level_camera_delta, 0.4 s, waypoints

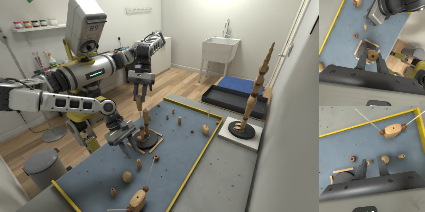R -117 500 419, 41 87 -29, -58 0 -81, 30. L -97 360 604, -15 92 -35, -94 -2 35, 27. Base. Camera 643, -1 55 83, 100 2 0

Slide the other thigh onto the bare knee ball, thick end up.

R500500500 L499510498500500500473 B500500500
